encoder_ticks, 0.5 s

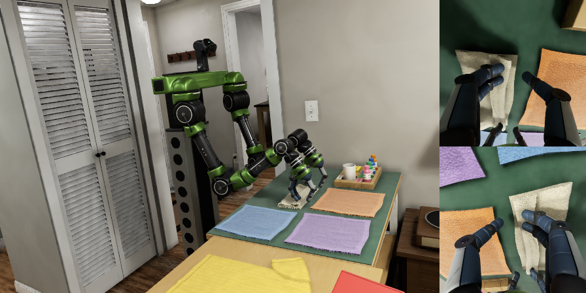R joints -11 15 112 -10 -88 -167, 576 -132 860, 0 0 -100, -100 9 0, 30, tips 0 -24 145, 12 23 146, -12 23 147. L joints -24 19 106 -16 -88 -161, 574 49 858, 0 0 -100, 100 0 0, 29, tips 0 24 145, 12 -22 147, -12 -22 146. Torso joints 516. Base. Camera 1072 -1461 1437, -54 81 -22, 84 53 -12
1926,2219,3320,1939,1050,152,30,0,-24,145,12,23,146,-12,23,147,1777,2264,3255,1870,1050,217,29,0,24,145,12,-22,147,-12,-22,146,516,0,0,2048

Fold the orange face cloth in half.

1927,2238,3329,1940,1023,145,30,0,-25,146,12,24,146,-12,23,147,1778,2283,3263,1870,1024,209,31,0,25,145,12,-23,147,-12,-24,147,516,0,0,2048
